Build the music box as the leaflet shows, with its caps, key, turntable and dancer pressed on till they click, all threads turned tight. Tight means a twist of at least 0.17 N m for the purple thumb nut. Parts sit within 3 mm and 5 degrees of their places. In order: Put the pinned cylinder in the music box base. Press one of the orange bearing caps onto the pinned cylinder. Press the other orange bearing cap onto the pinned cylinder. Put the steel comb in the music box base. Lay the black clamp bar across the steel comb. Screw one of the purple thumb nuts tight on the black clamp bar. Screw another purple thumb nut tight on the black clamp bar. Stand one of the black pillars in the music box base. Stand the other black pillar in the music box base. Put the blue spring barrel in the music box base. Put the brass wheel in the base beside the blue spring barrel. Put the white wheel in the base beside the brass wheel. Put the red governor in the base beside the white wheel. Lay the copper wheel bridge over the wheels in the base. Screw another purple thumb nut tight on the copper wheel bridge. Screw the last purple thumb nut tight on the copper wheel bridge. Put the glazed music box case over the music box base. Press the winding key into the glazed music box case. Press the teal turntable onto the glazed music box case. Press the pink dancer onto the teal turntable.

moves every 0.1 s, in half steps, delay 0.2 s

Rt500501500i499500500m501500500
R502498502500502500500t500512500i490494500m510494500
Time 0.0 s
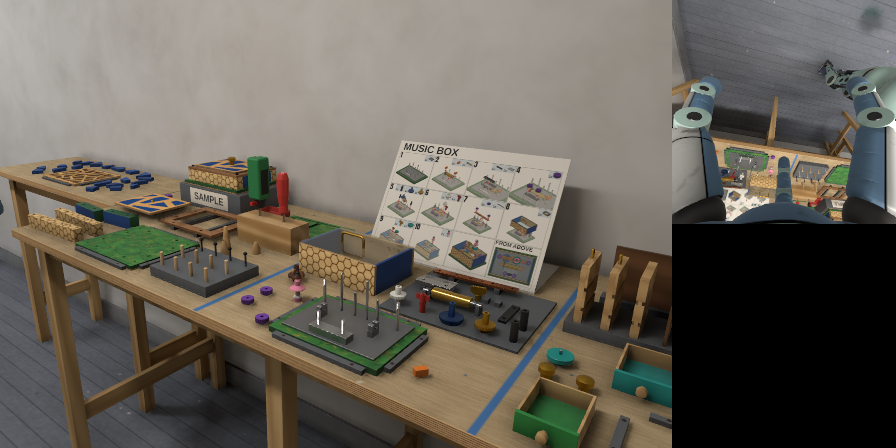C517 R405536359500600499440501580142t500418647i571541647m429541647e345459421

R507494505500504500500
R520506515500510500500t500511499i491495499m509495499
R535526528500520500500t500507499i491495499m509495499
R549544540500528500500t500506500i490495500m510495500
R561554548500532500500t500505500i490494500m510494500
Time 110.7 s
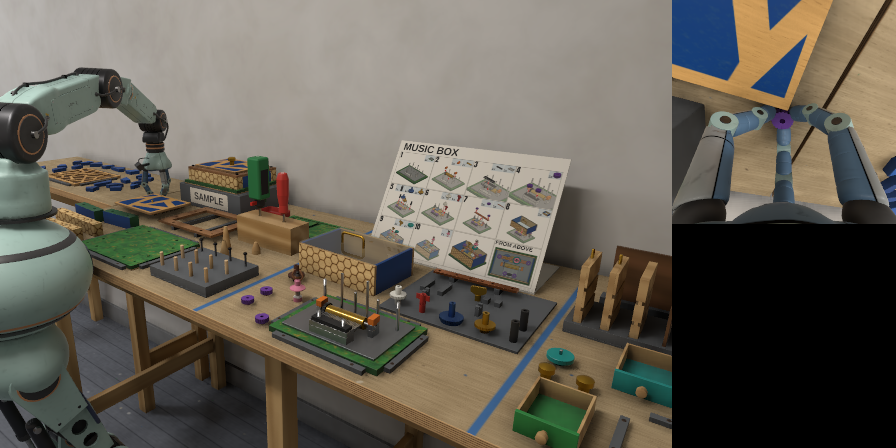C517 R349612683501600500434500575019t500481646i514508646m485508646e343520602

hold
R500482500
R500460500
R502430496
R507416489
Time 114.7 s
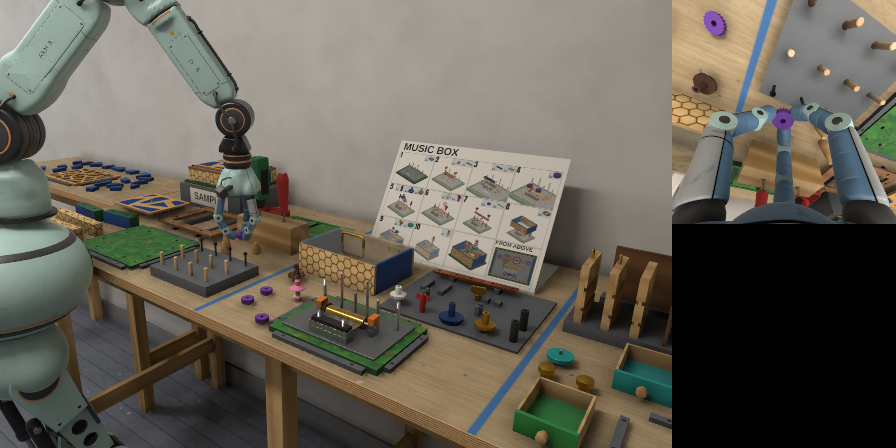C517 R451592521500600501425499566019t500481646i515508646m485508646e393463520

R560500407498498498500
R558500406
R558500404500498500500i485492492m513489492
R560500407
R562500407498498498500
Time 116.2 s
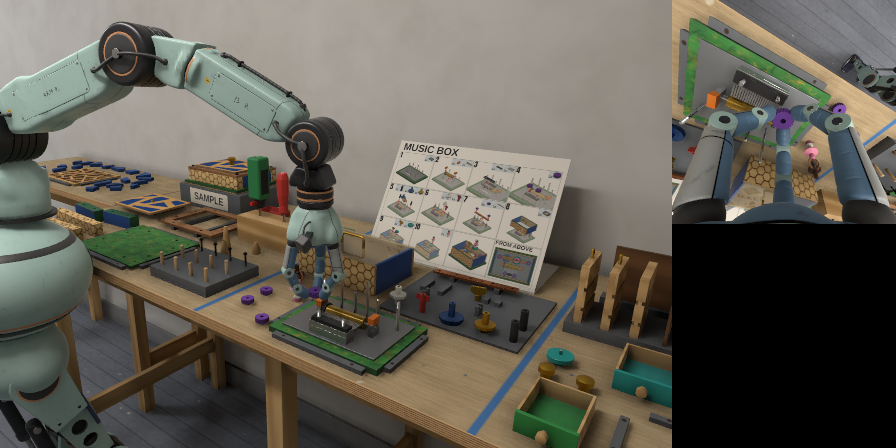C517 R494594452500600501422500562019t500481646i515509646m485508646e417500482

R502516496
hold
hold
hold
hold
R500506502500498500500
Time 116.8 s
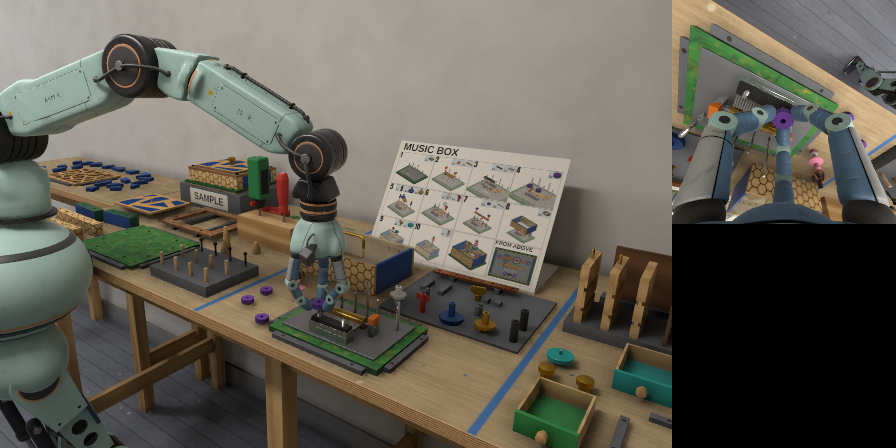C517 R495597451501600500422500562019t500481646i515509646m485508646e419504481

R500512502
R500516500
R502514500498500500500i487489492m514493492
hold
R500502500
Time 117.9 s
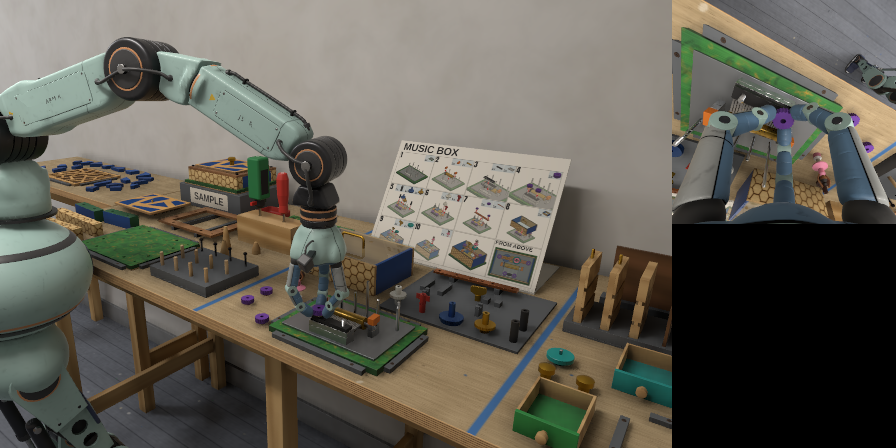C517 R495600451501600500430500571019t500481645i516507646m486509646e419506481

R502500500500608500500i483494492m511488493
R502500500500610502500
R500500500502610502500
R500502500500610500500
R500500500500610500500
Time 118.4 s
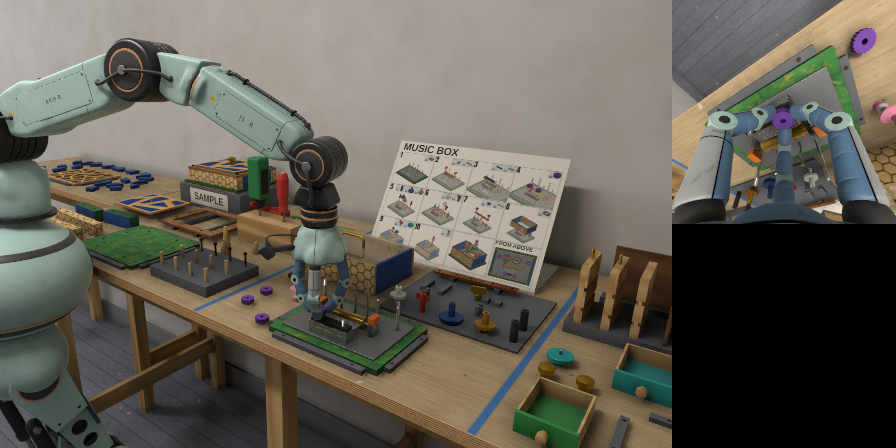C517 R495601451501600500524500597019t500481645i516507646m486509646e420506481

R500500500500610500500
R502500498500612500500
R500500498500610502500
R500500500500610500500
R500500500500612500500
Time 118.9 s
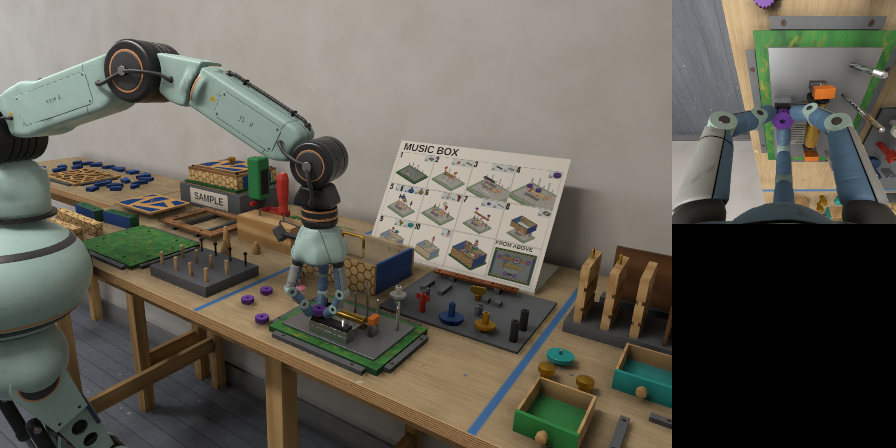C517 R495601451501600500595499530019t500481645i515508646m485508646e420506481

R500500500502610500500
R500500500502610500500
R498500500500610502500
R498500500500610502500
R498500500500610500500
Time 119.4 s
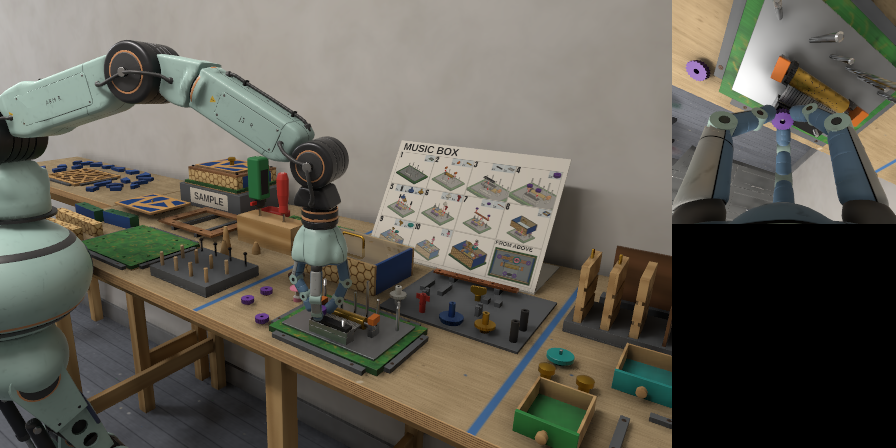C517 R495601451501600501575500433019t500481645i514508646m485508646e420507480

R498500500500612500500
R498500502500610500500
R498500502500610500500
R500500502500610502500
R500500502500610502500
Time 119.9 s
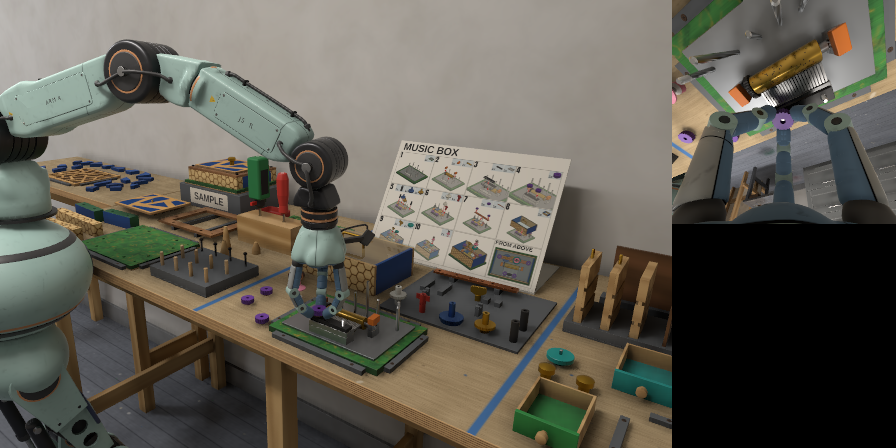C517 R495601451501600500482501402019t500481645i514508646m485508646e419506480

R500500502500610500500
R500500502500610500500
R500500504500610500500
R500500504500604500500
R502500502500566500500
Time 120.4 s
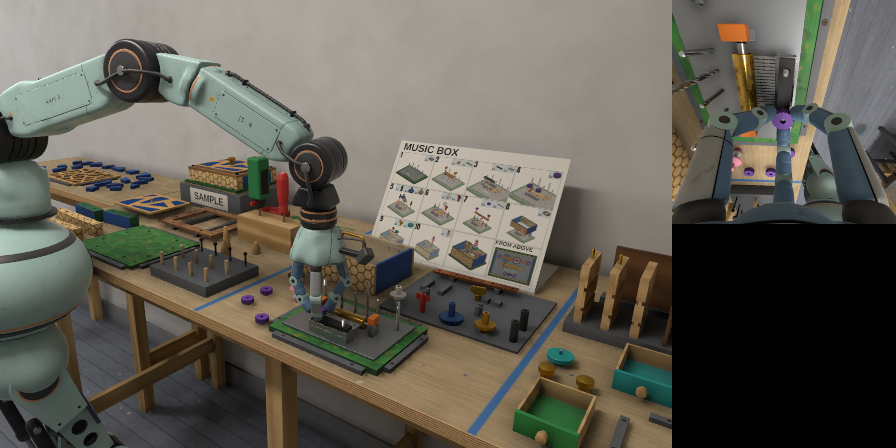C517 R495601451501600500406501465019t500481645i514508646m485508646e419506480

R502500502500524500500
hold
hold
Rt500509496i488494494m510491494
R502500502500498500500t500503499i496498498m504497498
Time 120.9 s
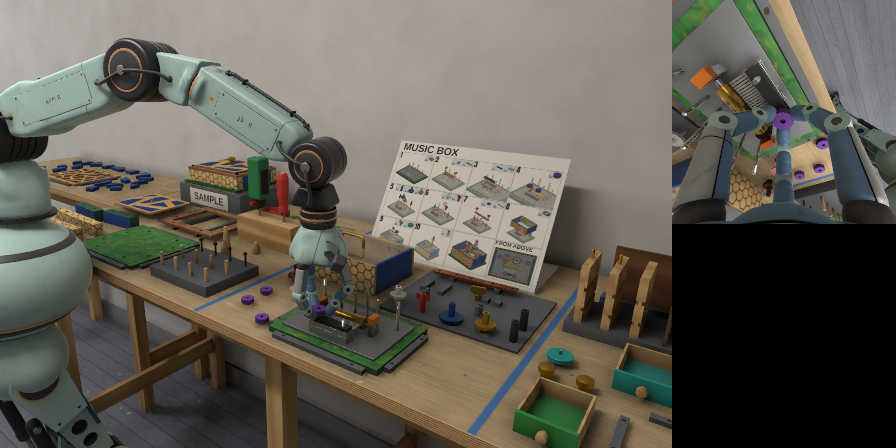C517 R495601451501600500401501514019t500481645i515508646m485508646e419506481

R502500502500496500500t500499500i501500500m499501500
R502500502500488500500t500497500i502501500m497502500
R500500500500450500500t500497500i502501500m497501500
R500500500500406500500
R500498498500386498500t500501500
R500498498500384498500
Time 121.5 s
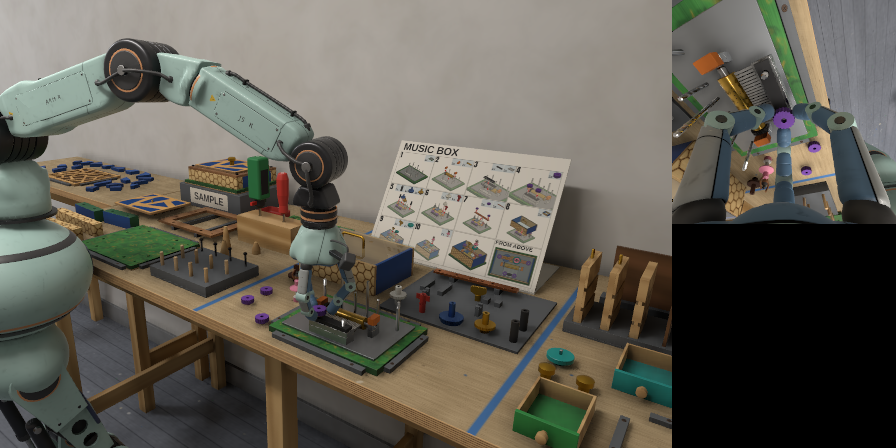C517 R495601451500600500401500487026t500478646i518510647m482510646e419506481

R500500498500384500500
R502500498500384500500t500499500i502502500m498501500
R502500500500382500500t500498501m498502500
R500500500500382500500i502502500
R500500500500382500500t500498501
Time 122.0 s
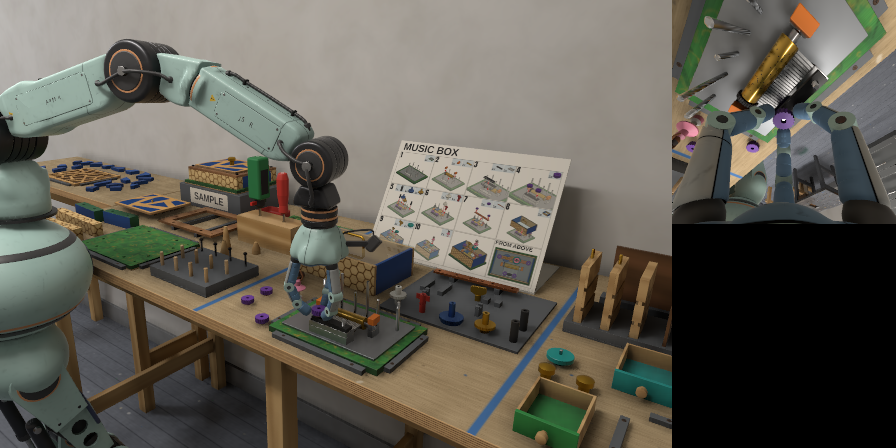C517 R495600451501600500465500406027t500479646i519510647m481510646e419506481

R502500500502382500500
R502500500502380500500m499500500
R500500500500382498500
R500500500500382498500
R500500502500382500500
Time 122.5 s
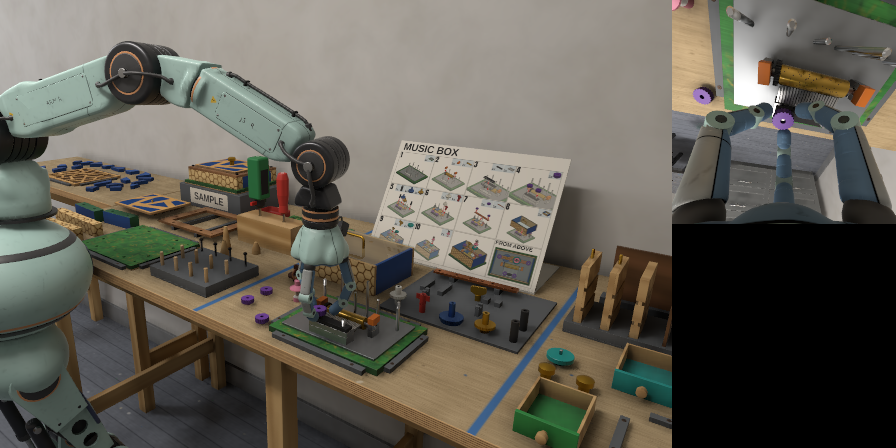C517 R495601451500600500568500426031t500476647i520512647m480512646e420507480

R500500502500382500500
R502500502500380500500
R500500500500382500500
R500500500500384500500
R500498500500382498500
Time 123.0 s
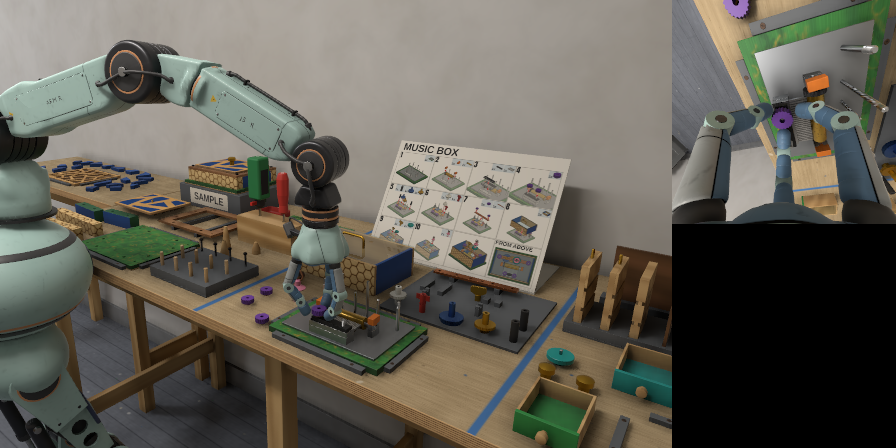C517 R495601451500600500596500527031t500476647i520512647m479512646e420507481

R500500502500382498500
R498500502500380500500
R498502502500382500500
R498502500500382500500
R498500500500382500500
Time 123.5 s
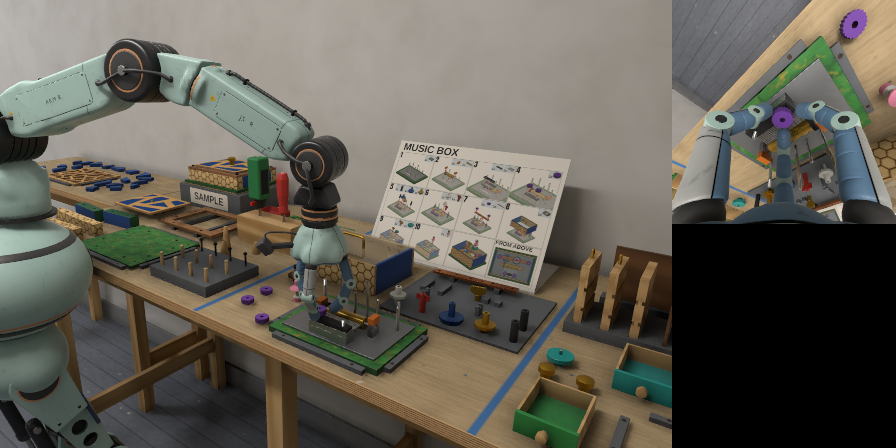C517 R495600451501600500520500598031t500476647i520512647m479512646e419506481

R500500500500382500500
R500502500500388498500
R500502500500430498500
hold
R500500498500496500500
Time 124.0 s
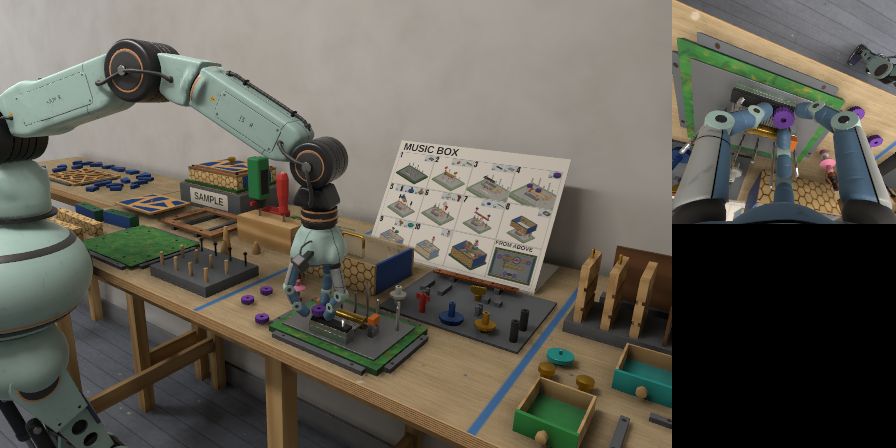C517 R495601451501600500426500567031t500476647i520512647m479512646e419506481

hold
R500500500
Rt500505500i495497500m504498500
R500500500500502500500
R500500500t500505500i495497500m504498500
R500500500500502500500t500501500i495497500m504498500
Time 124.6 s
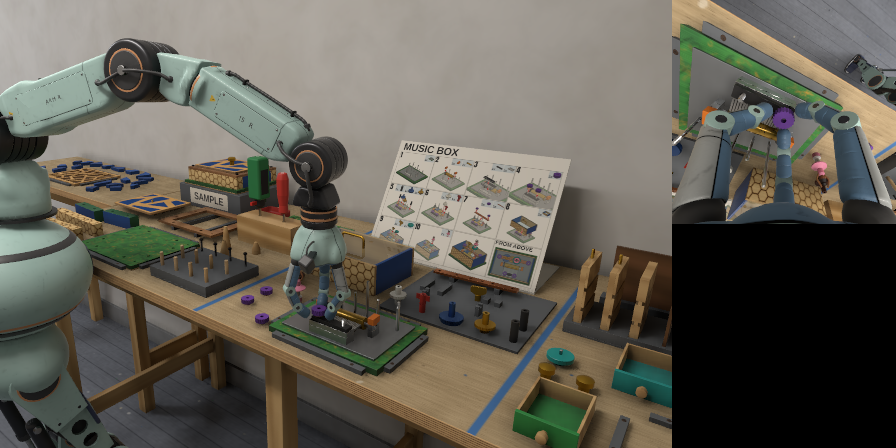C517 R495601451501600500423500564030t500477647i520512647m480512646e419506481

R500500500500502500500i499499499m504498500
R500500500500504500500m504498500
R500500500500510500500t500504498i494496497m503498498
R500500500500550500500t500511495i486492493m510494494
R500500500500594500500t500514493i481489490m515491491
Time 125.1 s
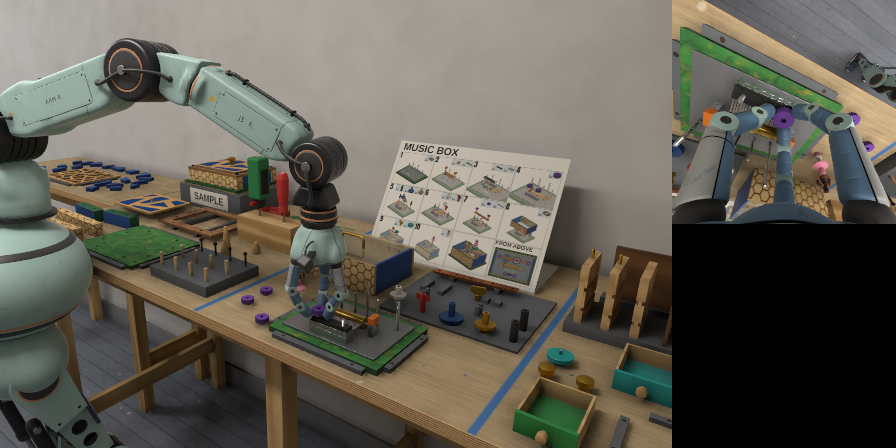C517 R495601451501600500425500566023t500480647i517510647m484509647e419506481

R502500500500614502500t500515493i481490490m515491491
R502498500500616502500t500516493i480489489m517490490
R502498500500618500500t500517492i478487487m518489488
R500498500500618500500t500518492i477486486m519488488
R500498500500620500500
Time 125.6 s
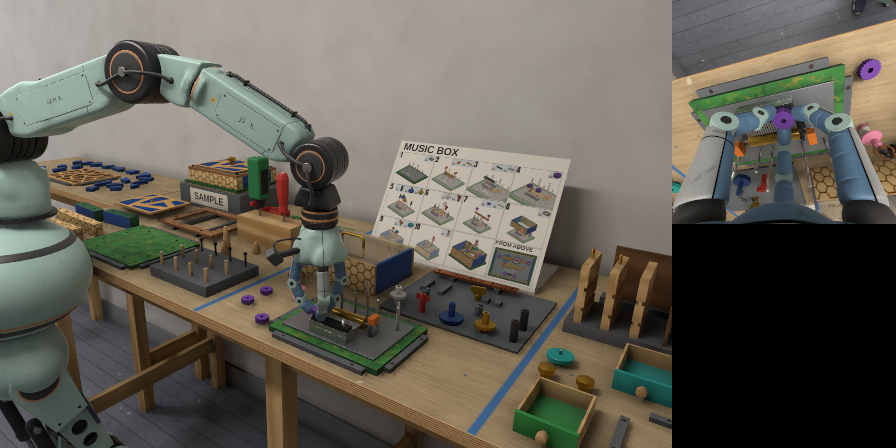C517 R495601451500600500494500600019t500481646i515509647m486508646e420507481

R500500500500618502500t500518491
R500498500500618502500
R500498500500618500500
R500498500500618500500
R500498500500618500500
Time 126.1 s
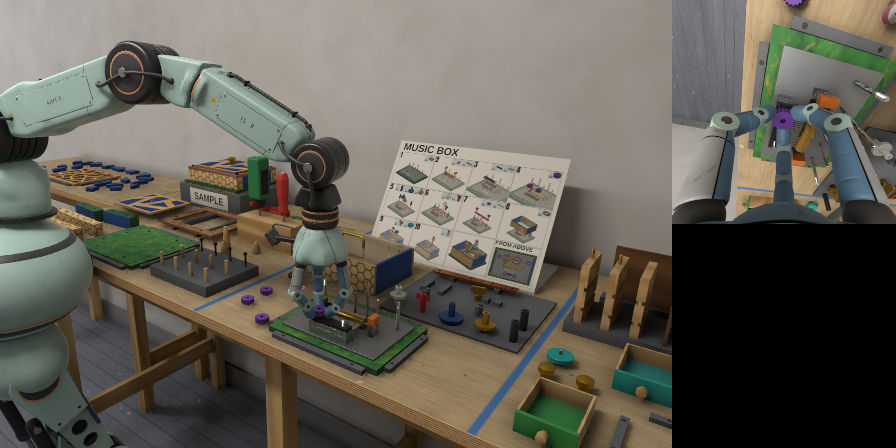C517 R495601451500600500591500542018t500481647i514509647m486508646e420507481

R500498500500618500500
R500498500500618500500
R500498500500618500500
R500498500500620500500i479486487m520489488
R500498502500618500500
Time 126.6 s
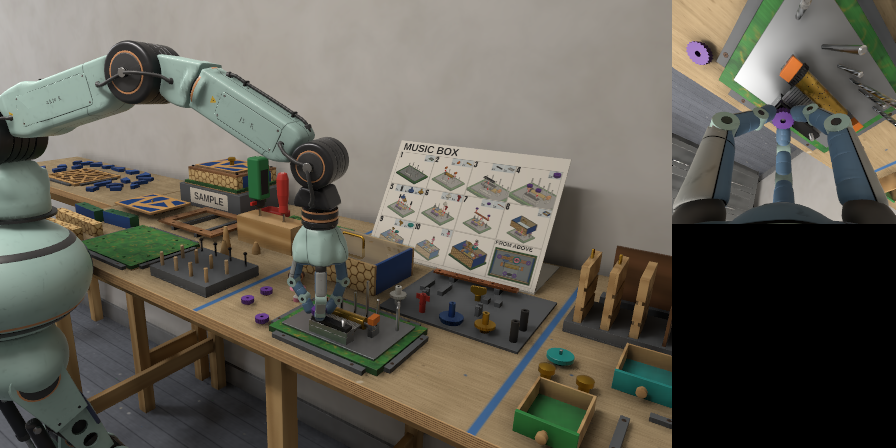C517 R495601451500600500585500448018t500481647i514509647m485508646e420507480

R500498502500618500500
R500498502500618500500
R500498500500618500500
R500498500500618500500
R500498502500618502500
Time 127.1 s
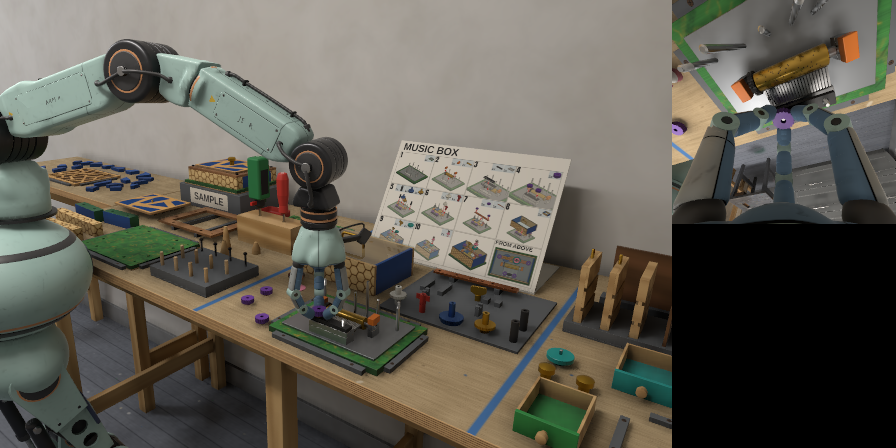C517 R495601451501600500492500400019t500482646i515509647m486508646e419506481

R502498502500618502500
R502498502500618500500
R500498502500618500500
R500498500500610500500
R500498500500568500500
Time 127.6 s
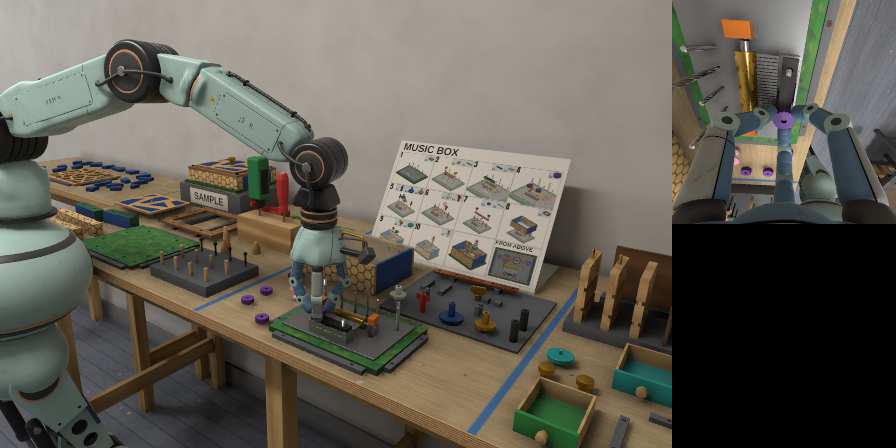C517 R495601451500600500408501462019t500482646i515509647m486509646e419506481

R500498500500526500500
Rt500515493i481487488m516489490
Rt500512494i484489490m513491492
hold
hold
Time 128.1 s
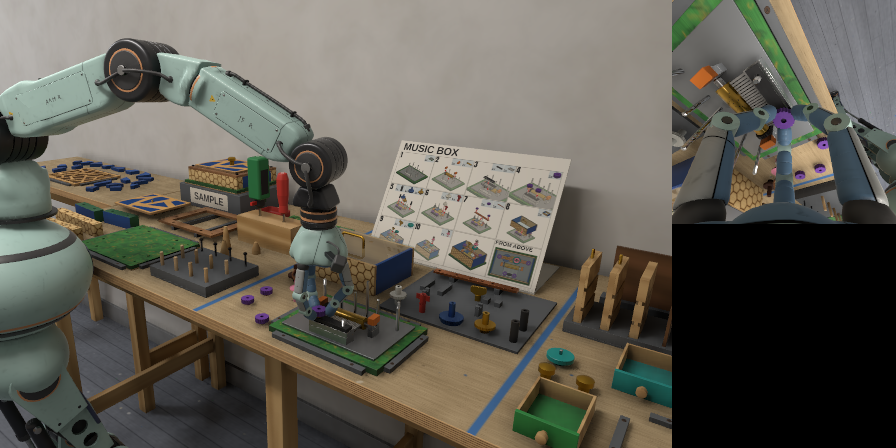C517 R495601451501600500401501514019t500482646i515509647m486509646e419506481

hold
R500496500
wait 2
R500498500500498500500t500510496i488492494m510493495
Rt500503499i496497498m503498498
R500496500500498500500t500499500i501500500m499501500
R500498500500490500500t500497500i503501500m497502500
R500498500500450500500t500495500i504502500m496502500
R500498498500408500500
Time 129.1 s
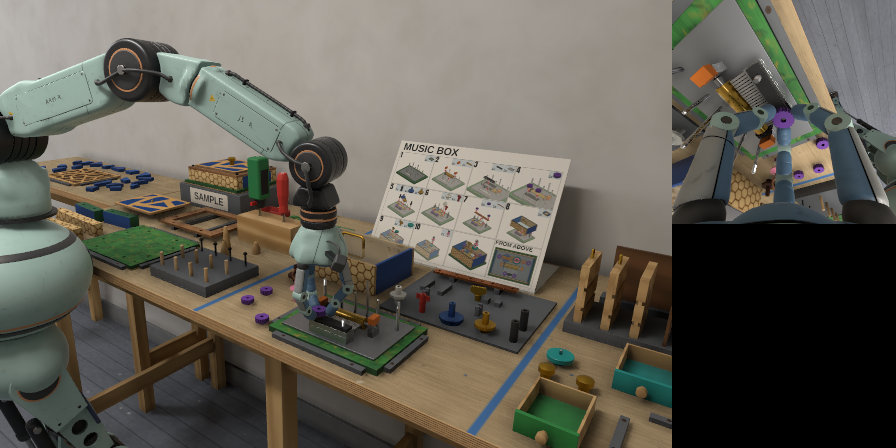C517 R495601451501600500401500512021t500480647i516509648m485509646e419506481

R500500498500386500500t500498500i504502500
R500500500500380500500i502502499m498501500
R500500500500382498500i501501499
R500500500500382498500
R500500498500382500500
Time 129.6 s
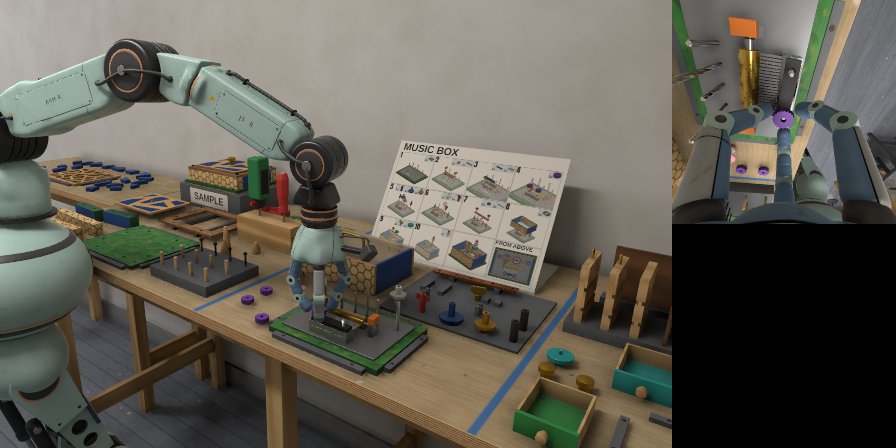C517 R495600451500600500422500438031t500476647i521512647m481511646e419506481

R502500498500382500500
R502500500500382500500
R500500500500382500500m499500500
R500500502500380500500
R502500502500382500500
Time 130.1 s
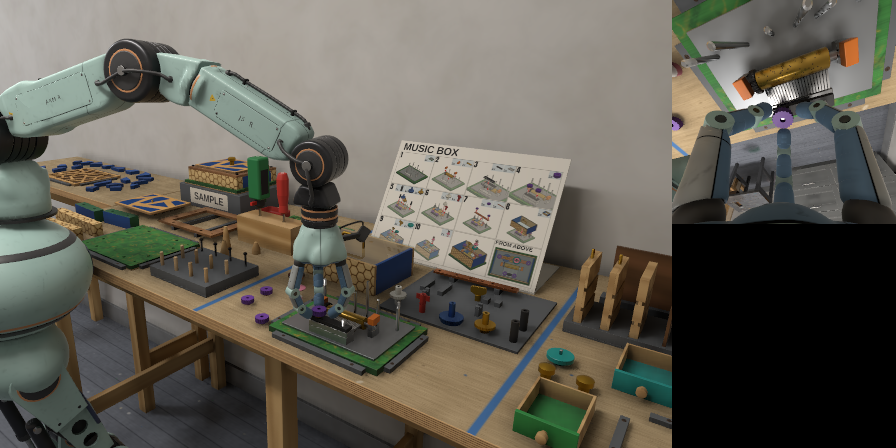C517 R495600451501600500519500402032t500476647i521512647m480512646e419506481

R502500500500382500500
R500500500502382500500
R500500502502382500500
R500500502500384500500
R500500500500384498500
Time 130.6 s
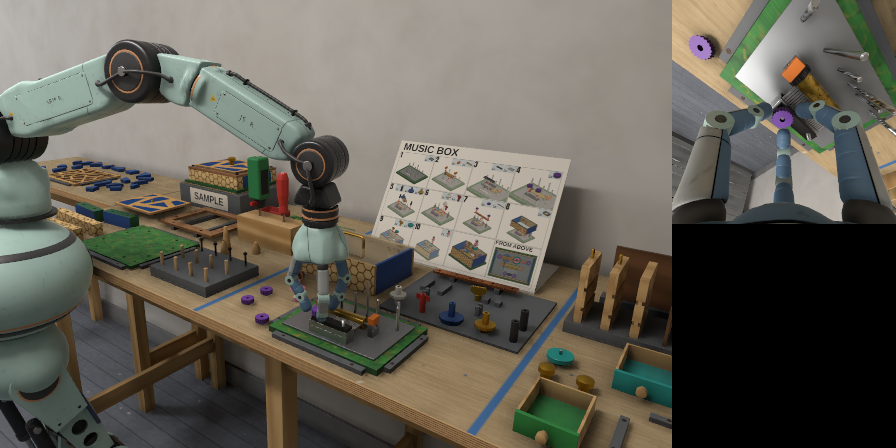C517 R495600451500600500596500473032t500476647i521512647m479512646e420507481

R500500500500382498500
R500500500500380500500
R500500502500384500500
R500500502500382498500
R498500500500382498500
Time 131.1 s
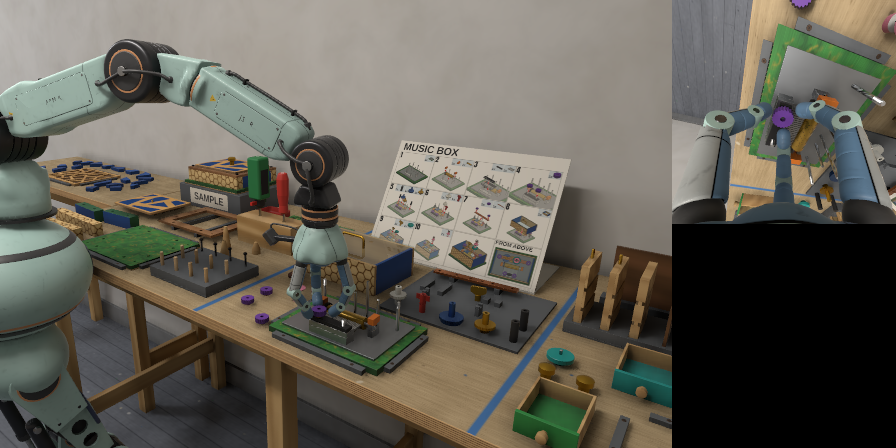C517 R495600451500600501568499573032t500476647i521512647m479512646e420507481

R498500500500382500500
R498500500500382500500
R500502500500382498500
R500502500500390498500
R498502500500430500500
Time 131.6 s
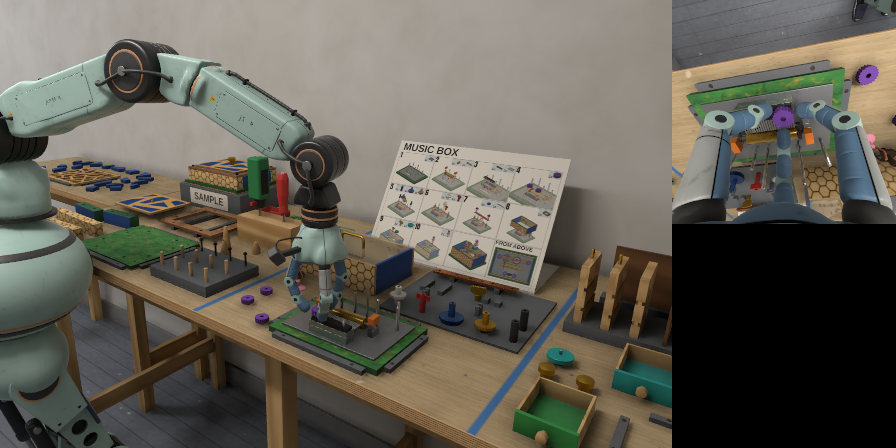C517 R495600451500600501466499594032t500476647i521512647m479512646e419506481

R498500500500474500500
hold
hold
hold
hold
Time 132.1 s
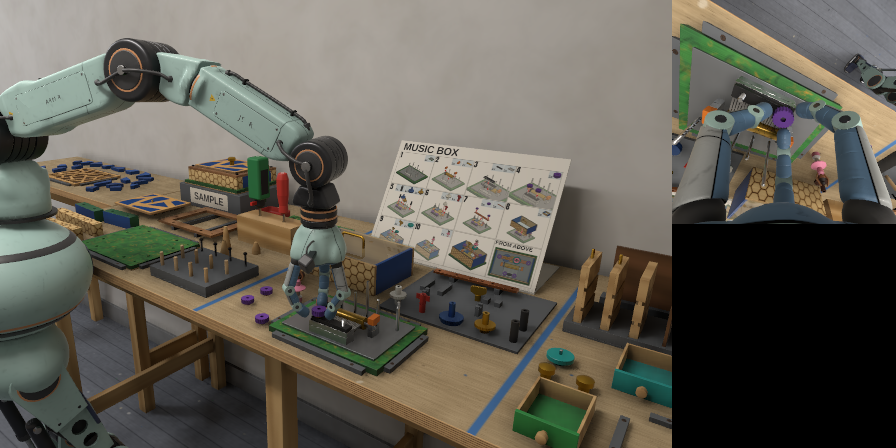C517 R495600451500600501423500564032t500476647i521512647m479512646e419506481

hold
R502502500
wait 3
R498500500500502500500t500506500i496498500m504498500
hold
R500500500500502500500t500506500i496498500m504498500
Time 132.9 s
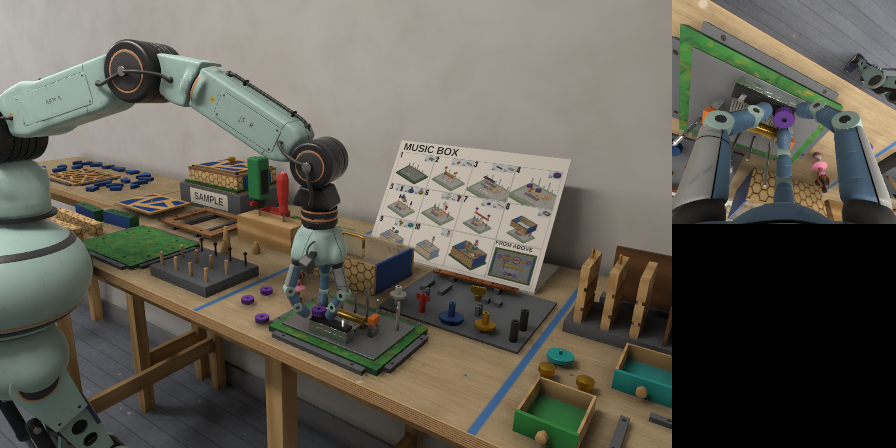C517 R495601451501600501423500564032t500476647i521512647m479512646e419506481

R500500500500502500500t500500499i496497500m504498500
R500500500500502500500i496497500m504498500
R500500500500510500500i499500500m504498500
R500500500500550500500t500505499i496498498m504498498
R502500500500594500500t500511496i487493493m512494493
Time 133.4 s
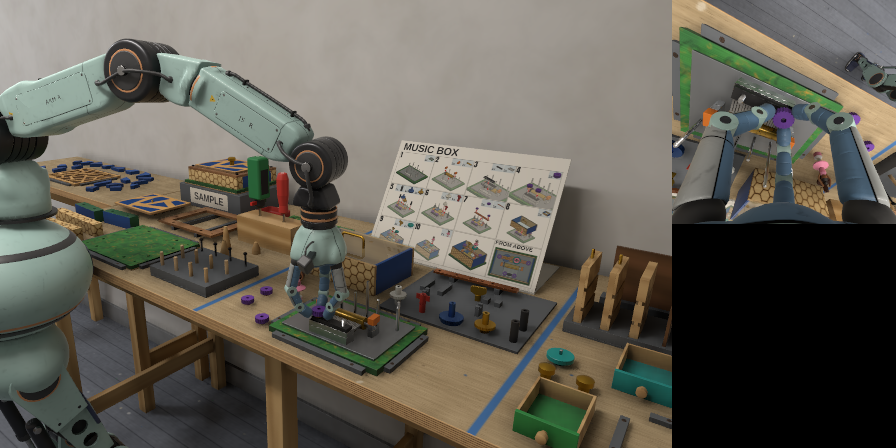C517 R495601451501600501425500566023t500479647i517509647m484509647e419506481

R502500500500614502500t500516493i481489489m518489489
R502500500500618502500t500518491i478488486m519487487
R500500500500618502500
R500498500500618500500
R500498500500620500500i479488487m518488488
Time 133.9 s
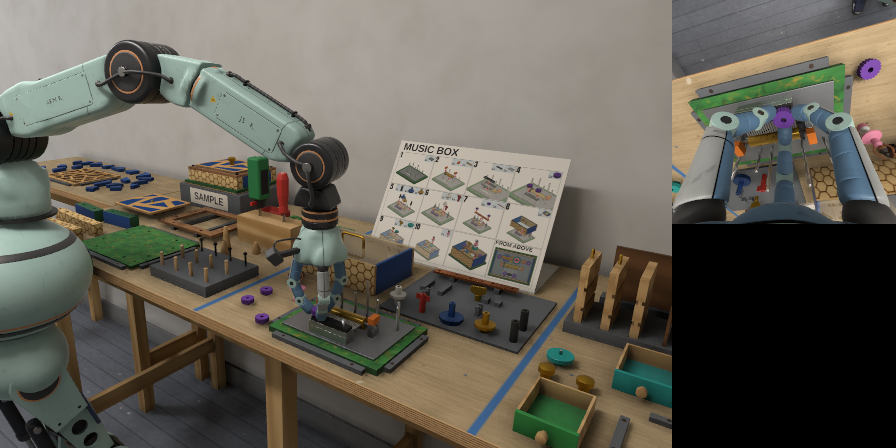C517 R495601451500600501504499600019t500481646i515509646m487509646e420507481

R500498500500618502500
R500498500500618502500
R500498502500616500500
R500498502500618500500
R500498500500618500500
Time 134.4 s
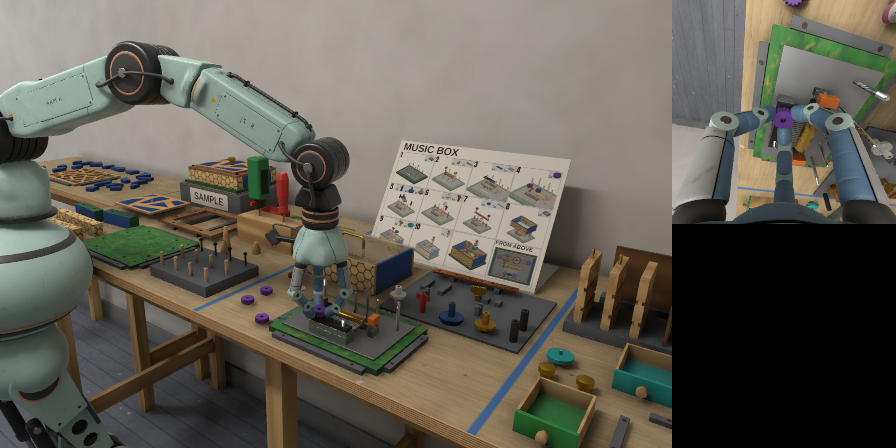C517 R495601451500600500586500551019t500481646i515509646m487509646e420507481

R500498500500618500500
R500498500500620500500
R500498502500620500500
R500498502500618500500
R500498502500616500500
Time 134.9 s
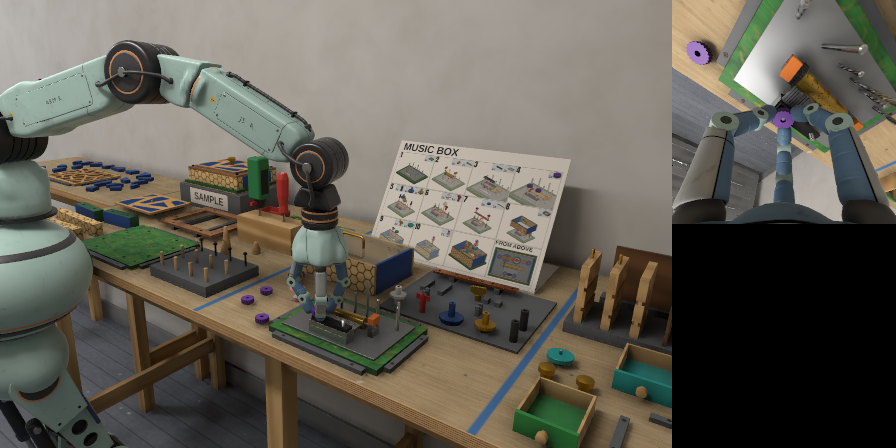C517 R495601451500600500585500447019t500481646i515509646m486508646e420507480

R502498502500616500500i481488488
R502498502500620500500
R500498502500618500500
R500498500500618500500
R502498500500618500500
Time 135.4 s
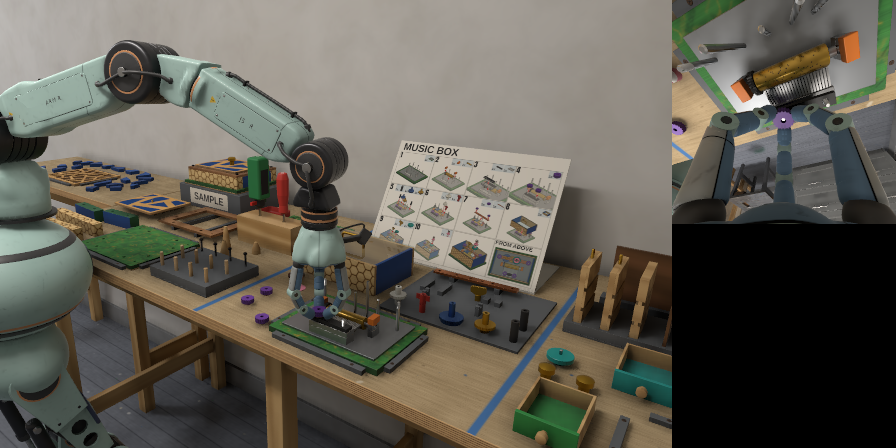C517 R495601451500600500492500400019t500482646i515509646m486509646e420507481

R502498502500618500500
R502498502500616500500
R502498502500618500500
R500498500500610500500
R500498500500568500500
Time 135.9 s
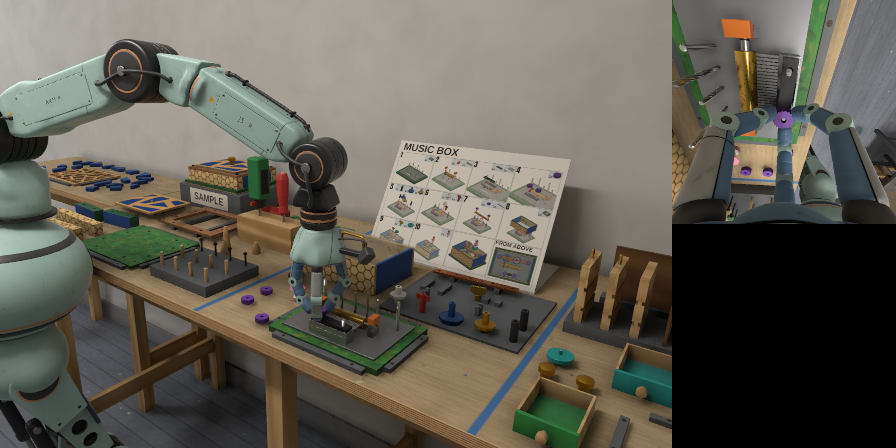C517 R495601451501600501408501461019t500482646i515509646m486509646e419506481

R500498500500526500500
Rt500515492i483489490m515489491
Rt500512494i487490492m511491493
hold
Rt500513494
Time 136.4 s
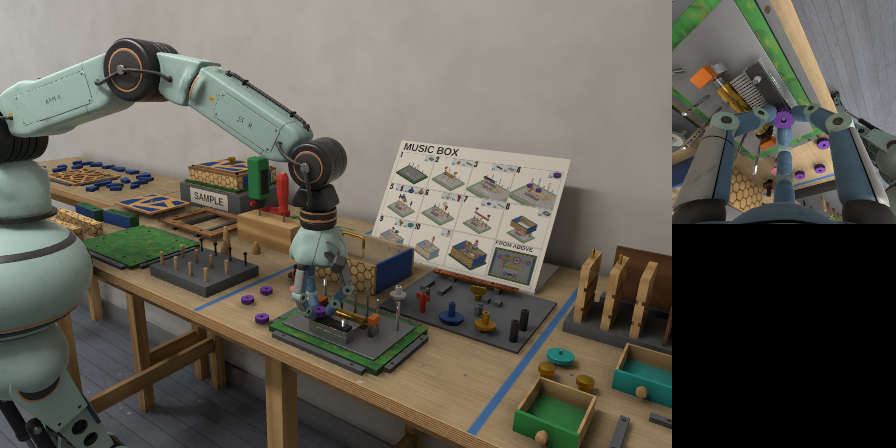C517 R495601451501600501401501514019t500482646i515509646m486509646e419506481

Ri486491492
R500496500
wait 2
R502498500t500510495i489493494m509493495
R502498500500498500500t500503499i496498499m503498499
Rt500499500i501500500m499500500
R502498500500490500500t500496500i503501500m497501500
R502498500500450500500t500496500i503501500m497501500
R500500500500406500500i502501499m498501499
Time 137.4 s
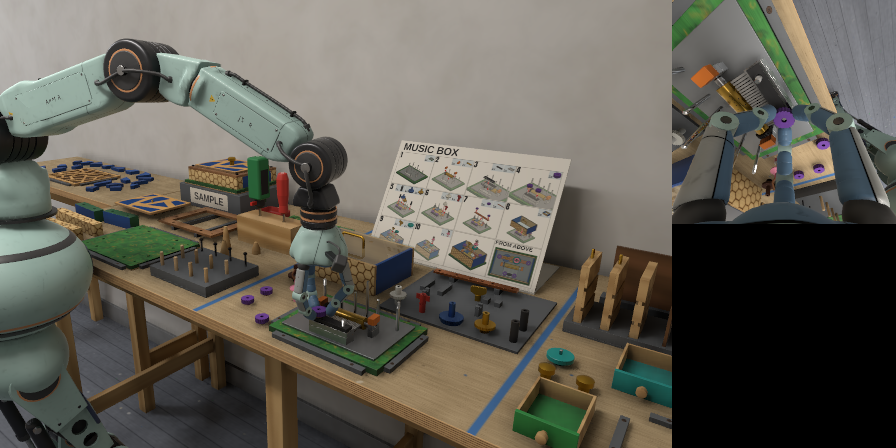C517 R495601451501600501401501513021t500481646i516510647m485510647e419506481

R498500500500388500500t500499500
R498500500500384500500i502501500m498501500
R500500500500382498500t500499500
R500500500500382498500m498501500
R500500500500382500500m498501500
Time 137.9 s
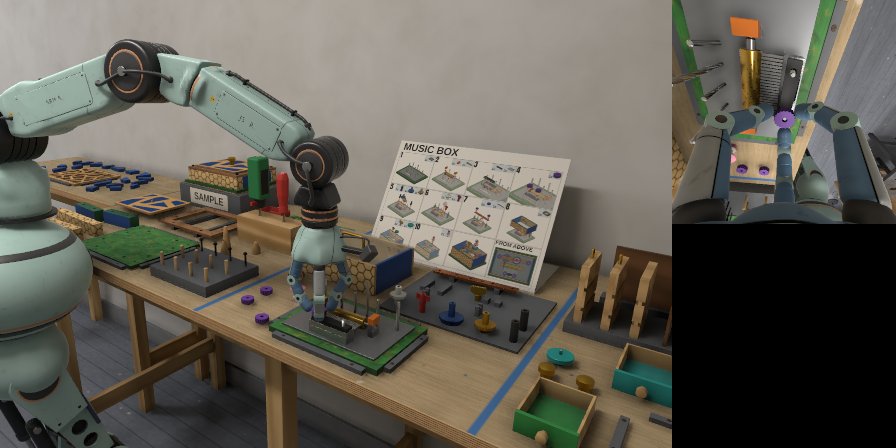C517 R495600451500600500429501430029t500477646i520512646m482511646e419506481

R500500500500384500500
R500500500500384500500m499500501
R498500500500380498500
R500500500500380498500
R500500500500384500500
